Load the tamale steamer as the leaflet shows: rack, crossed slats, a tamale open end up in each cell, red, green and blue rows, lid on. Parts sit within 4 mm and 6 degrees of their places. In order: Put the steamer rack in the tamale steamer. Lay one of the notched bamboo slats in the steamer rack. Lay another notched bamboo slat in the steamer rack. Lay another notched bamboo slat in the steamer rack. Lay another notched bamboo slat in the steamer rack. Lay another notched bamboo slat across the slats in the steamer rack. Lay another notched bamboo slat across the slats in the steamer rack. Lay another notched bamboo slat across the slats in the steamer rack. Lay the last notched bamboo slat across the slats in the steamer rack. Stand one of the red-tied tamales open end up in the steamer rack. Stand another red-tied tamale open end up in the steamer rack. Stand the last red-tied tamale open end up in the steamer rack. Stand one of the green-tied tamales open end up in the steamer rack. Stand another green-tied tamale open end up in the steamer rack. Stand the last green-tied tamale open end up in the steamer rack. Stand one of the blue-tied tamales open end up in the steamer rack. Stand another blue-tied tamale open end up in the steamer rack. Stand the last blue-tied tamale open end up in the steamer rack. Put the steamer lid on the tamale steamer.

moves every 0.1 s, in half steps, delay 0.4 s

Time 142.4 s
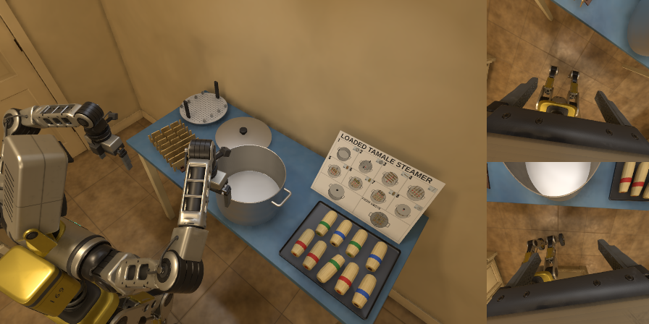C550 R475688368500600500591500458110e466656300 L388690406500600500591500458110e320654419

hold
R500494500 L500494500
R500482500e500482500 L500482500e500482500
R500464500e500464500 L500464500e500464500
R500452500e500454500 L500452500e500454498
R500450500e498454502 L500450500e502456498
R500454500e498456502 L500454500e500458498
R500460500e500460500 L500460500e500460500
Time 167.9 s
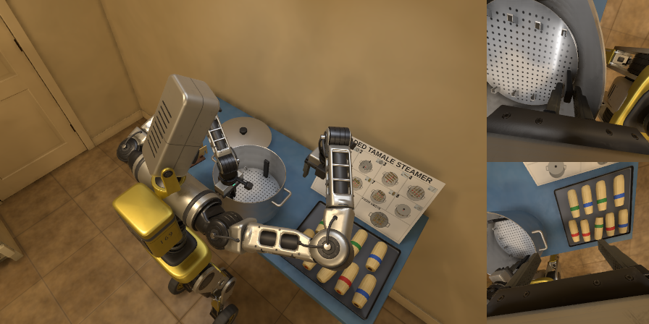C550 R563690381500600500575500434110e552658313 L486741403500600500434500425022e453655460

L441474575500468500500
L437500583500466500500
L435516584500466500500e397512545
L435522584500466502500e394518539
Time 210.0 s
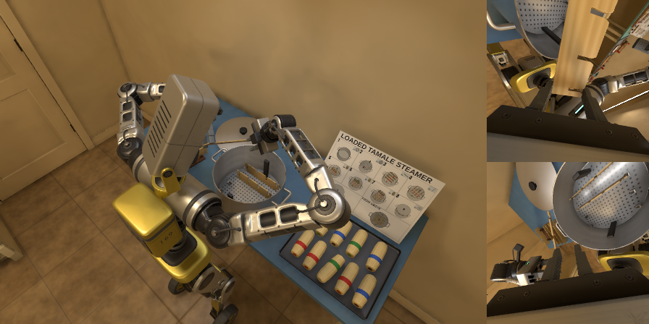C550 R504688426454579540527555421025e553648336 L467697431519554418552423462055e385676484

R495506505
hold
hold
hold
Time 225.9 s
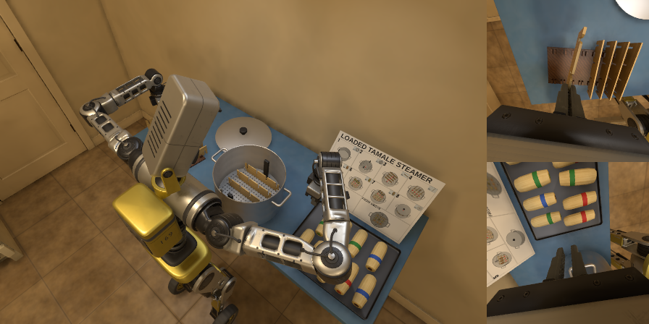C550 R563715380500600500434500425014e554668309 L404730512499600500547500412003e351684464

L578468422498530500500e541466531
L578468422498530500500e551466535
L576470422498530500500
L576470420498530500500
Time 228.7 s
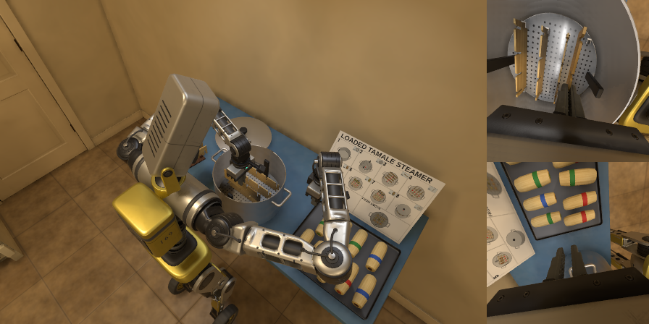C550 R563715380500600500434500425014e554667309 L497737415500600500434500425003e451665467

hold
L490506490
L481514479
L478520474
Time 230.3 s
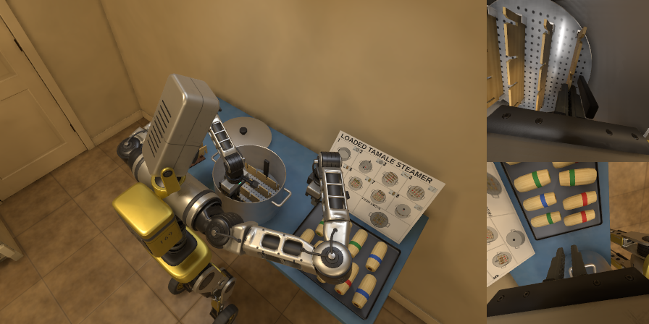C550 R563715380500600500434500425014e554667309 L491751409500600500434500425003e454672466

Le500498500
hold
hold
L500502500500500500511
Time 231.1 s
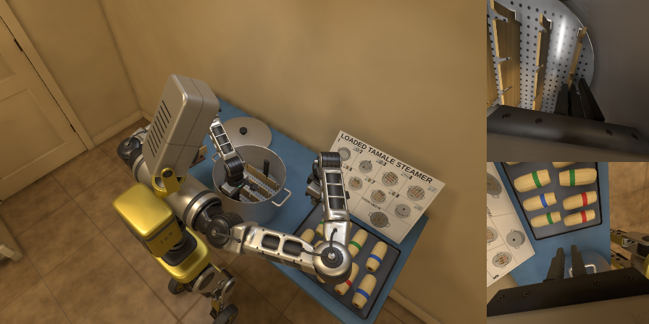C550 R563715380500600500434500425014e554667309 L491755409500600500434500425003e455674466

L500466500
L499440504500496500500
L495418507500492500500e476450508
L485406516500484502500e463444514
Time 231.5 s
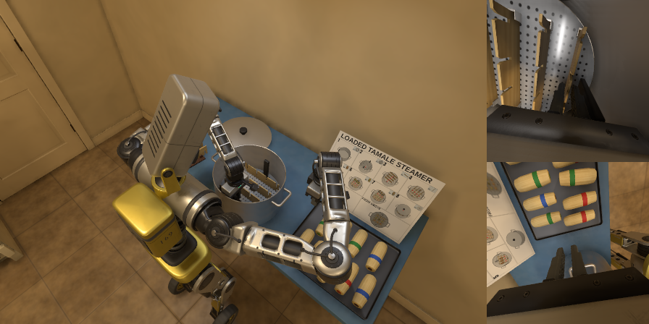C550 R563715380500600500434500425014e554667309 L491755409500600500434500425014e455674466

L475408528500474502500e450446520
L463422540500468500506
L453438553500464500500
L445458562500464500500
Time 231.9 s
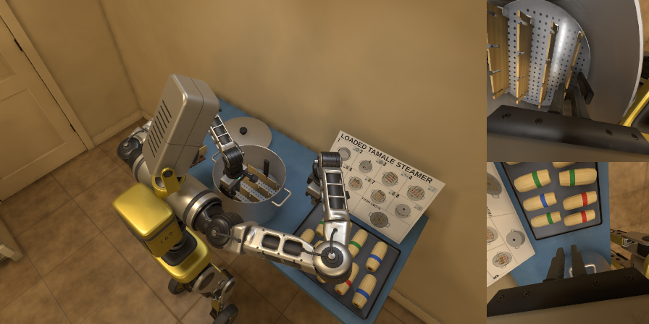C550 R563715380500600500434500425014e554667309 L491741410500600500437500422014e452668467

L440474569500464502500
L435486570500464502500e397496533
L435494572500462500500e394502527
L435498572500462500500e391510520
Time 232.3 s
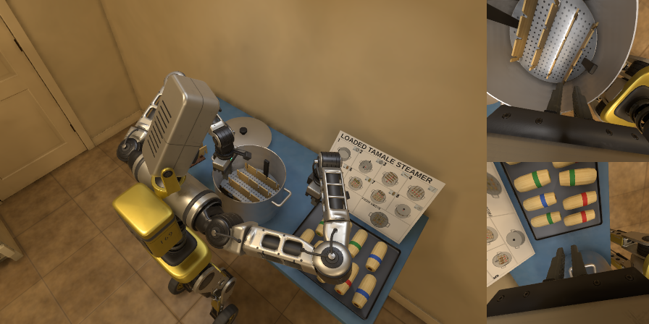C550 R563715380500600500434500425014e554667309 L480724421501600500461500408020e433657475

L435498572500464502500
L435498572502464502500
L435500572502464502500
L435502572502464500500
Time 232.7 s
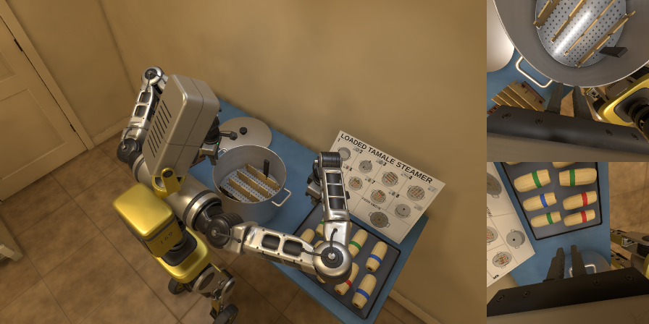C550 R563715380500600500434500425014e554667309 L468722435501600500485500401020e416657480

L437502573500464500500
L437508571500464502500
L437520571502464502500
L442538565502462502500
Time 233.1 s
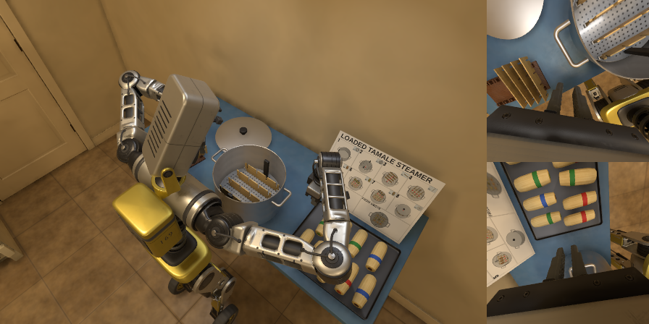C550 R563715380500600500434500425014e554667309 L454722451500600500512500401020e392662482

L450556556500462500500
L460574544502466500500
L472588532502470500500
L484590520502476500500e491518494
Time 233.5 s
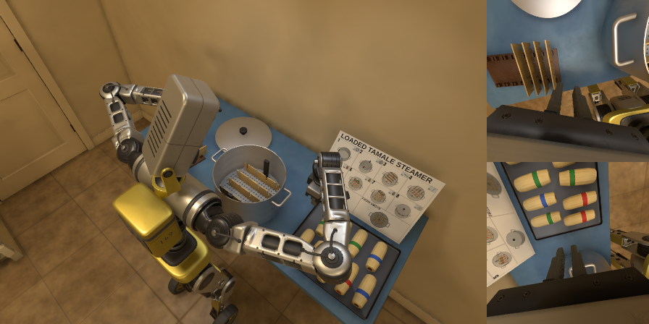C550 R563715380500600500434500425014e554667309 L441725466500600500538500408020e371672478

L492584509500486500500e504506501
L498564502e507504505
L500536502e507508505
L500516500
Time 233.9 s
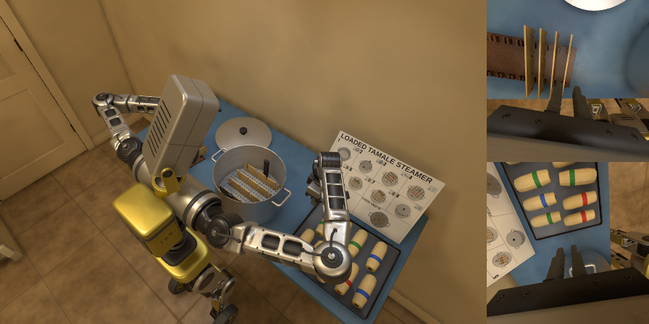C550 R563715380500600500434500425014e554667309 L433742474500600500560500420020e361680473

hold
hold
hold
L500516500
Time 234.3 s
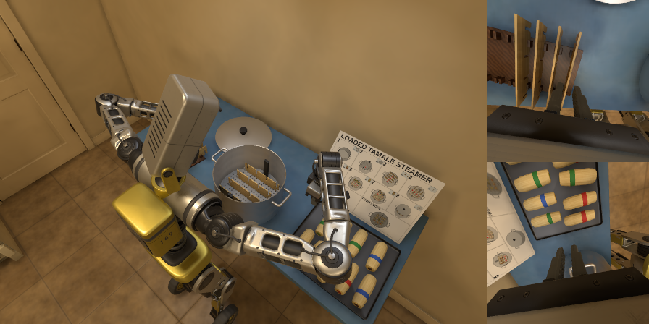C550 R563715380500600500434500425014e554667309 L432754475500600500563500422020e362682474

L500532500
L500534500
L500528500
L500522498
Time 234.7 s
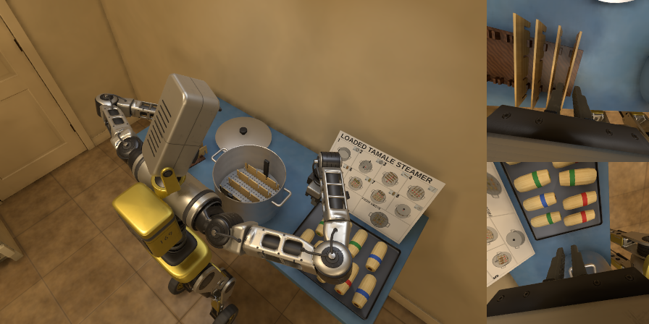C550 R563715380500600500434500425014e554667309 L432754475500600500563500422020e362682474

L500516500
L500508500
hold
hold
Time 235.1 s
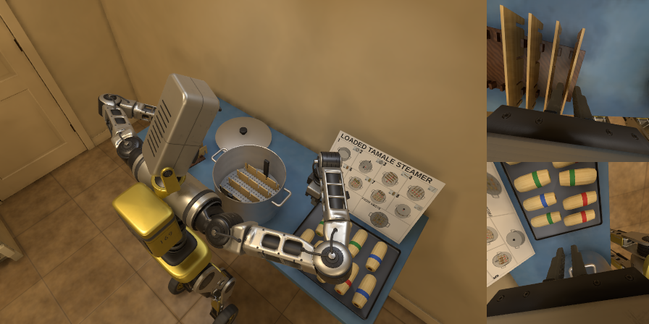C550 R563715380500600500434500425014e554667309 L432762475500600500563500422020e364683475

L500500500500500500480
hold
hold
hold
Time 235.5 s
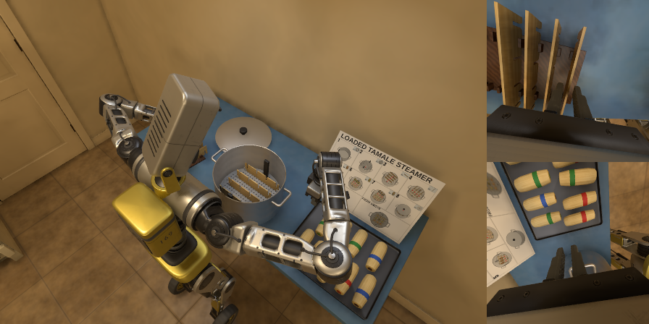C550 R563715380500600500434500425014e554667309 L432763475500600500563500422020e364683475

L500488500
L500468500
L502442498
L502416498
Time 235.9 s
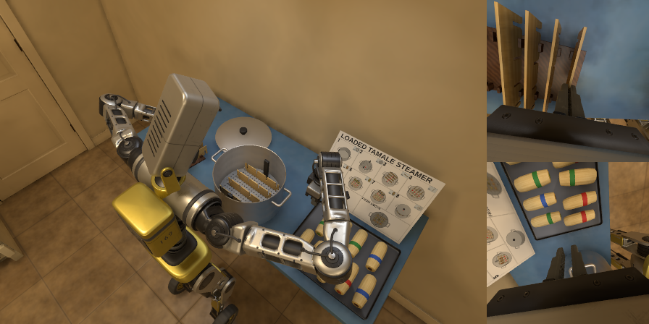C550 R563715380500600500434500425014e554667309 L432763475500600500563500422003e364683475

L507400495500498502500
L516396489500496502500
L528398480500496502500e524464514
L539404472500496500500e541452519
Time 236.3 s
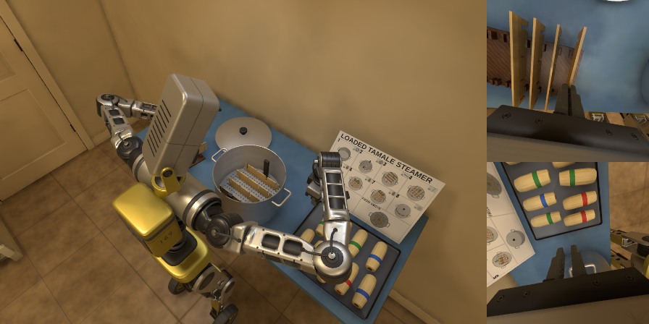C550 R563715380500600500434500425014e554667309 L433754475500600500563500422003e363682474

L553412464500496500500e557446524
L564424456500494500500e573444526
L571438449e585440523
L578452446498496500500e597440516
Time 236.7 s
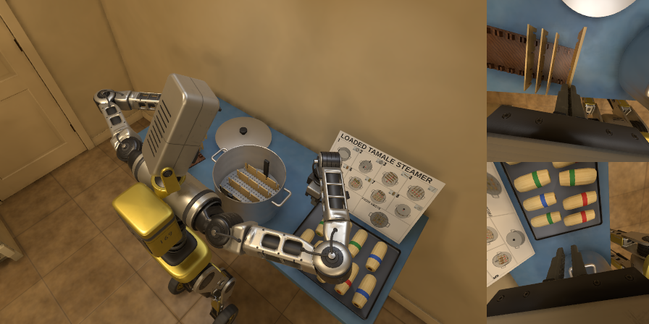C550 R563715380500600500434500425014e554667309 L437731472500600500565500424003e364677474

L583462441498496500500e602444511
L587470440500494500500e605450504
L587476440500494498500e607456494
L587480440e604462485
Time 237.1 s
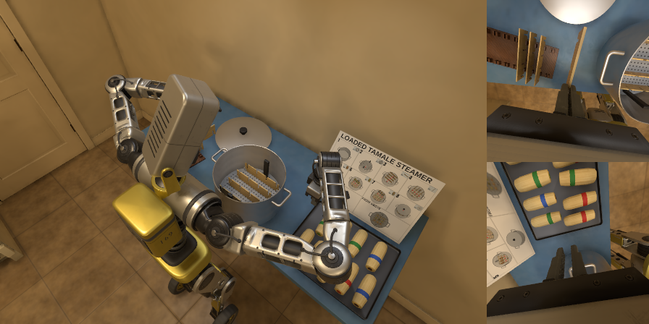C550 R563715380500600500434500425014e554667309 L451716462499600501567501426003e379665479

L588480438498496498500e603466479
L588480438e600470470
L588478438500496500500
L587478440500494500500
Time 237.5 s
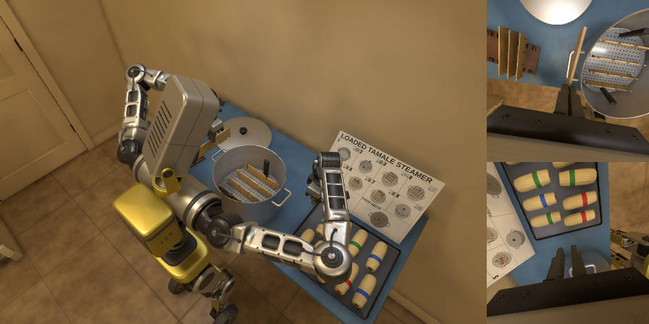C550 R563715380500600500434500425014e554667309 L472709447499600501570501429003e407652479

L587484440500494498500
L588494438500496498500
L585514441500496498500e584504445
L578540448e577516450
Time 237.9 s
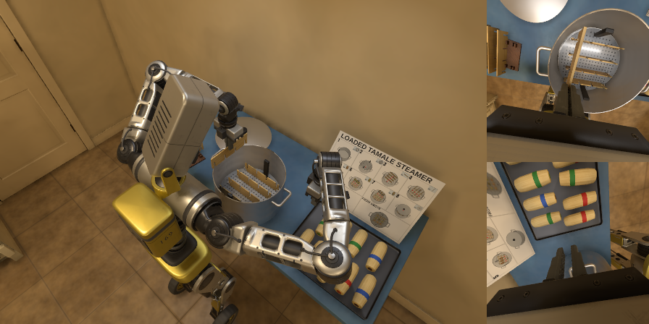C550 R563715380500600500434500425014e554667309 L488705435499600500572501431003e424647473

L562568460500498498500e565530464
L543590473e550540480
L525594486e534542494
L509586495e520538501
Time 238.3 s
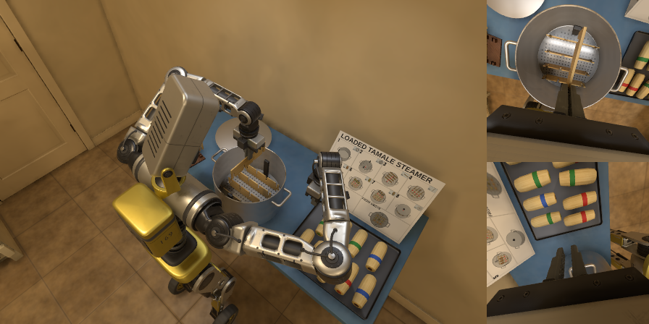C550 R563715380500600500434500425014e554667309 L507706422499600500575501434003e444646462

L500564500e511528504
L500536502e505516505
L500514502e502506502
Le500502502
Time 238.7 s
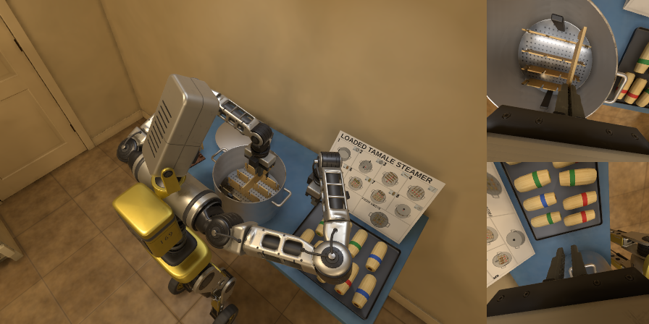C550 R563715380500600500434500425014e554667309 L515724416500600500575501434003e456654456

hold
hold
hold
L519514483
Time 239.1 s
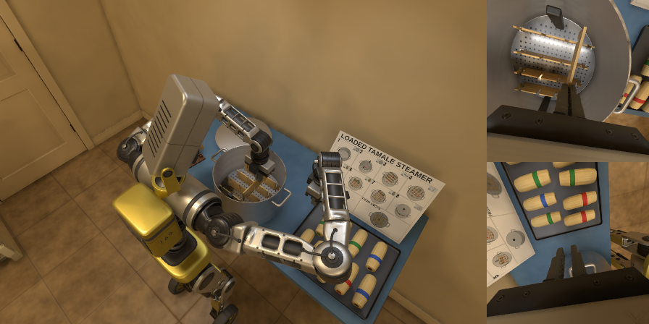C550 R563715380500600500434500425014e554667309 L515731416500600500575500434003e458658456

L536528468
L534534469
L519530483498500500500
L507526493
L502524498
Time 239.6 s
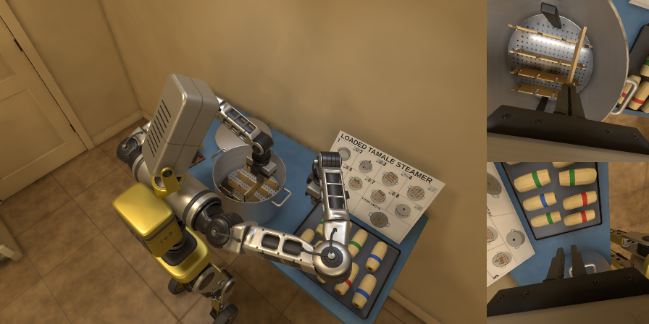C550 R563715381500600500434500425014e554667309 L517733414500600500575500434003e459659455

L500522500e503504496
L500520500
L500524500
L500528500
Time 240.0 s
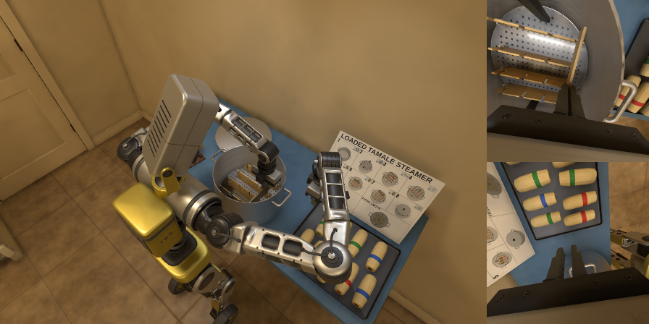C550 R563715380500600500434500425014e554667309 L521740411500600499575500434003e465665451

L500534500
L500536500
L500534500
L500530500
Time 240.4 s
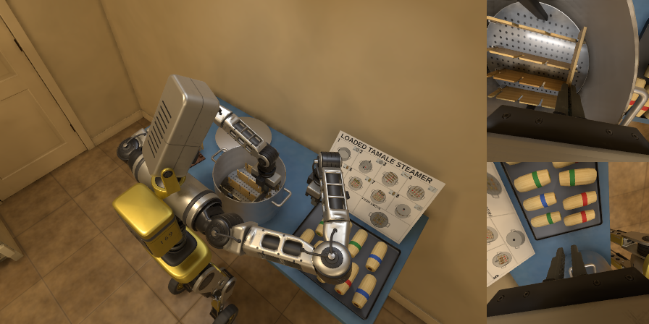C550 R563715380500600500434500425014e554668309 L521745411500600499575500434003e465666450

L498524500
L500518500
L500510500
hold
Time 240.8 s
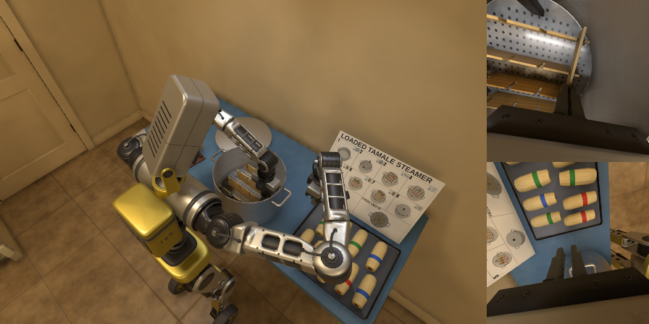C550 R563715380500600500434500425014e554667309 L521753411500600499575500434003e467671450

hold
L500502500500500500511
hold
hold
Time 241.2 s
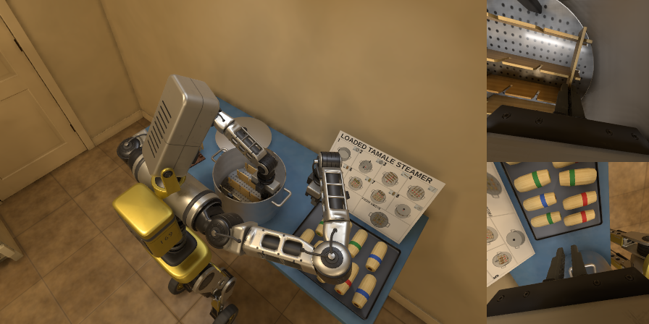C550 R563715380500600500434500425014e554667309 L521755411500600500575500434003e467672450

hold
L500496500
L500476500
L498452502e491466503
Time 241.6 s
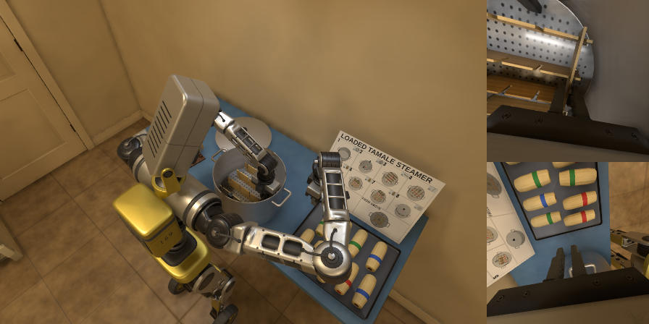C550 R563715380500600500434500425014e554668309 L521755411500600500575500434014e467673450

L493424505
L486404510
L472402522500502500500
L456412533500504500506
L439430547500504502500e436450544
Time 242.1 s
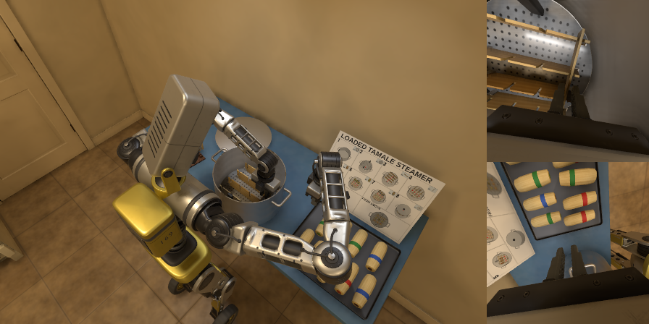C550 R563715380500600500434500425014e554667309 L521750411500600500575500434014e466669450

L428448555500504502500
L419470561500504502500
L412486564500504500500
L412496566500504500500e406492553
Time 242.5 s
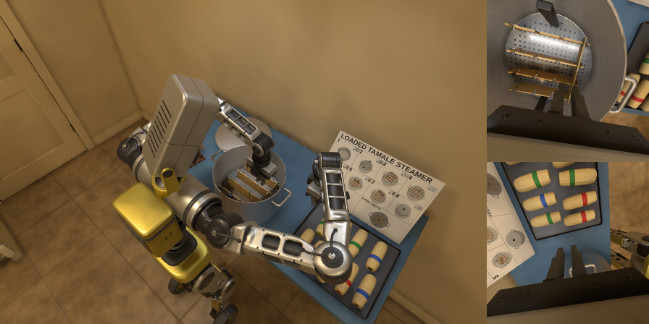C550 R563715380500600500434500425014e554667309 L513728416501600500574499433020e454655459

L412500566502504502500
L412502566502504502500
L412502566500504502500
L409500568500504502500e388514528
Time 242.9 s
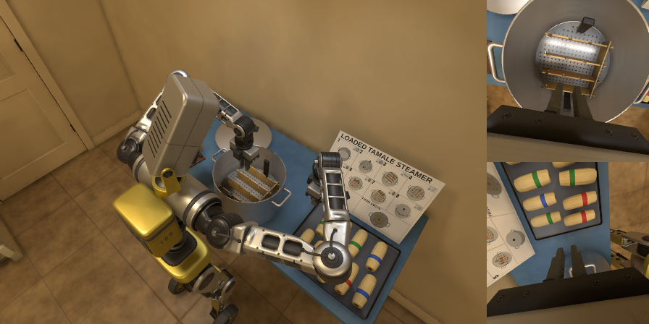C550 R563715380500600500434500425014e554667309 L498722428501600500572499431020e440652469

L410500566500504502500e385516519
L412500564e385524511
L412500566500504502500e386530501
L412500566
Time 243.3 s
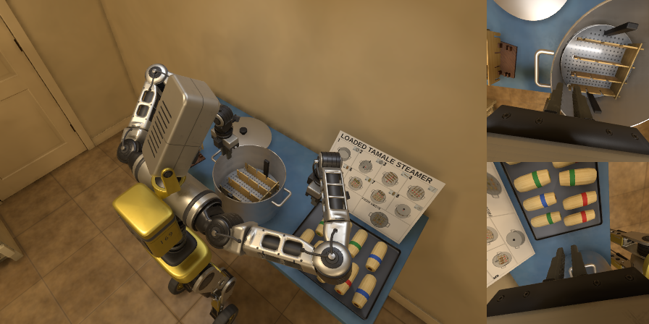C550 R563715380500600500434500425014e554667309 L479722442501600500570500429020e418653478

L412500566502504500500
L412506566502504500500
L414514567502504502500
L418534563500504502500
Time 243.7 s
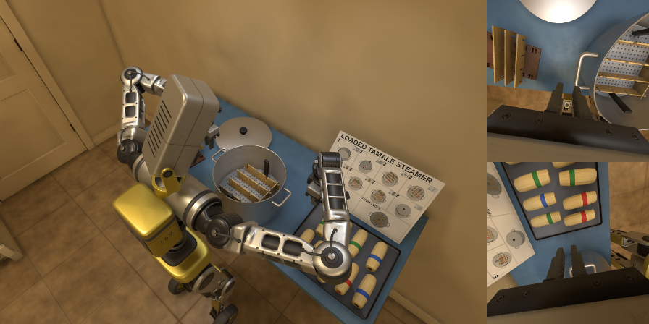C550 R563715380500600500434500425014e554667309 L460722456500600499568499427020e393658481

L426552556500504502500
L440574545502504502500
L456590535502504502500
L474598522
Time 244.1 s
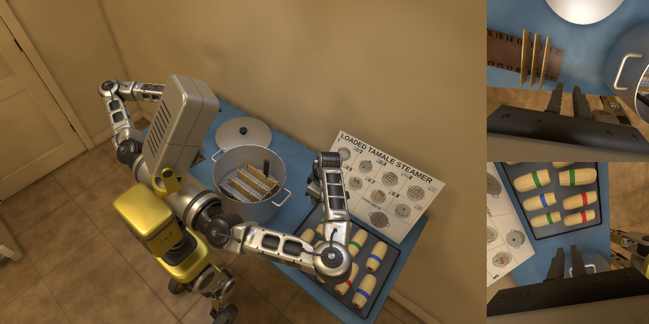C550 R563715380500600500434500425014e554667309 L441723470501600500566499425020e369670476

L486596510
L495572503
L500542502
L500518500
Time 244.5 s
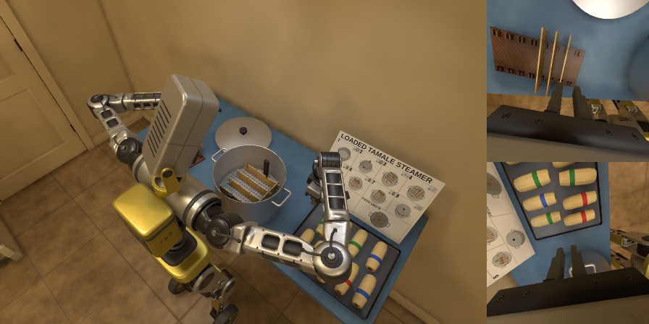C550 R563715380500600500434500425014e554667309 L428738480500600500563500423020e357681470

hold
hold
hold
L500516502
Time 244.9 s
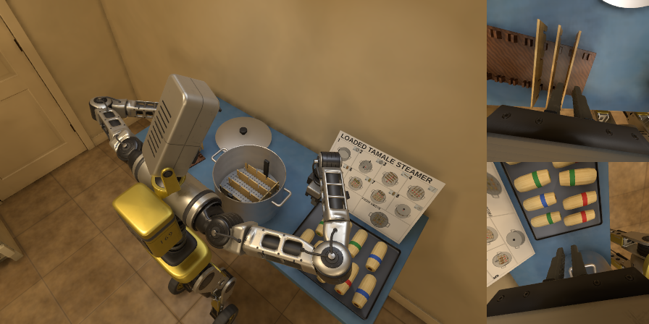C550 R563715380500600500434500425014e554667309 L427754482500600500563500422020e357683470

L499532504
L500534502
L500528500
L500520500
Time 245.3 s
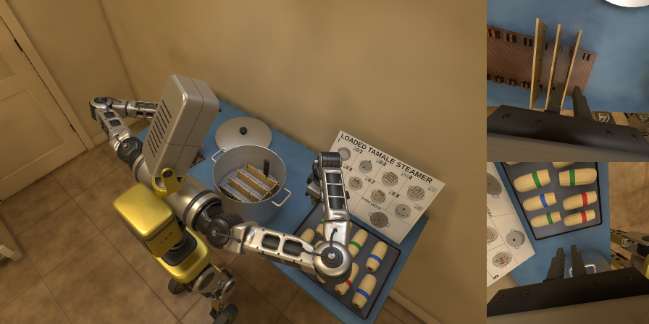C550 R563715380500600500434500425014e554667309 L427754482500600500563500422020e357683470

L500516500
hold
L500504500
hold
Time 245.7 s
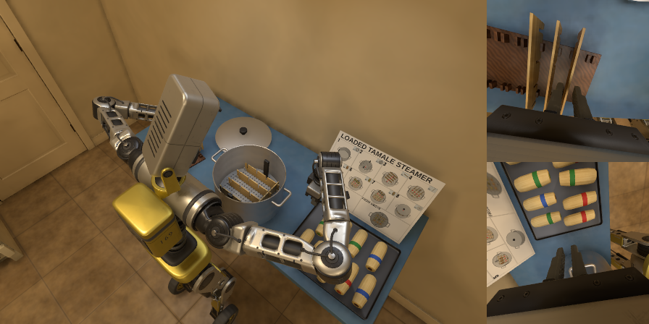C550 R563715380500600500434500425014e554667309 L426761482500600500563500422020e359683471

L500500500500500500480
hold
hold
hold
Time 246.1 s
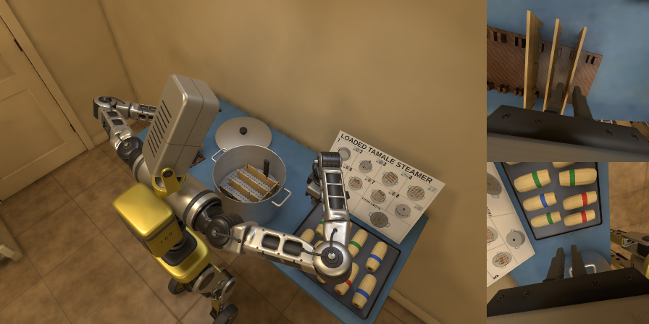C550 R563715380500600500434500425014e554667309 L427763482500600500563500422020e359684472

L500488500
L500468500
L502440498
L502412498
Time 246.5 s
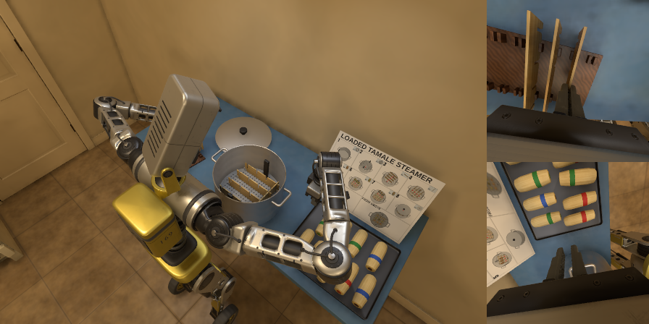C550 R563715380500600500434500425014e554667309 L427763482500600500563500422003e359684472

L509396495500498500500
L516394489
L528398478500496502500
L542404471500496502500
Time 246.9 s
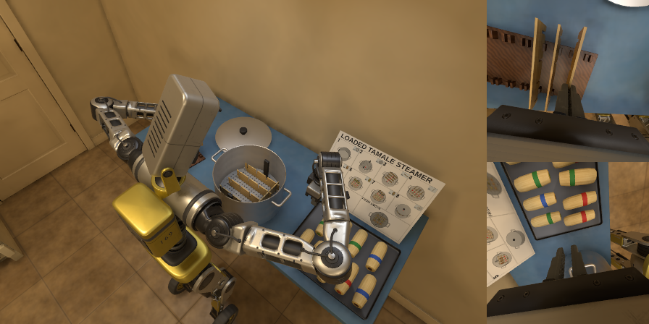C550 R563715380500600500434500425014e554667309 L427753482500600500563500422003e358683470

L555412461500496500500
L565424452498496500500
L574440446498494500500e578440531
L581454443
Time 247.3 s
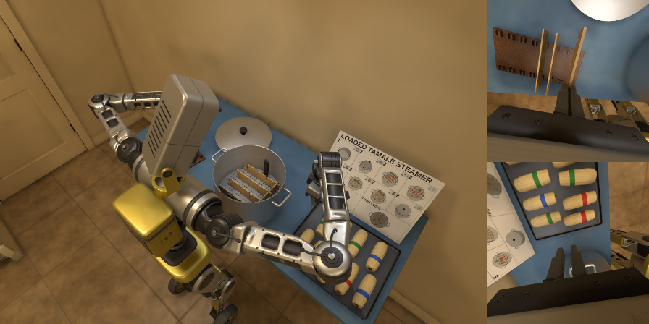C550 R563715380500600500434500425014e554667309 L431731479500600500565500424003e358680471

L585464439500496500500
L588472436500496500500
L588478434498494498500e607450504
L588480436498494498500e604454495
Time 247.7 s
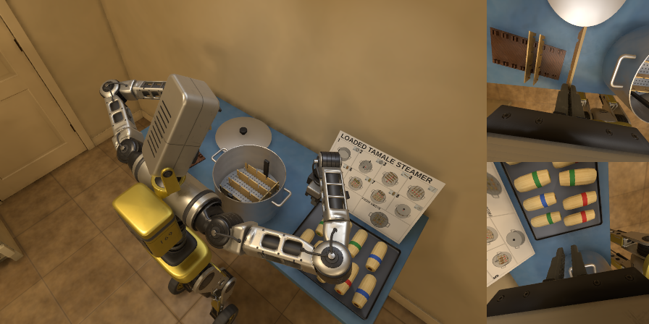C550 R563715380500600500434500425014e554667309 L446716468500600500568500426003e372669478

L588480436e606460487
L588480436500496500500e607464480
L590478436500494500500e604468471
L590478436500496498500e600474462
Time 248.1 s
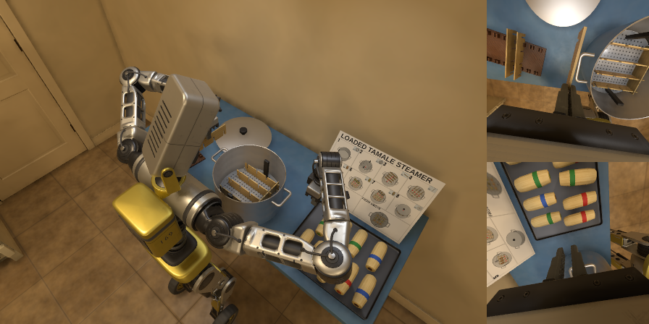C550 R563715380500600500434500425014e554667309 L467709452499600500571501429003e401655480

L588484436500496498500e594480457
L588492436500496498500e594486451
L586512437498496498500e589498452
L579538442
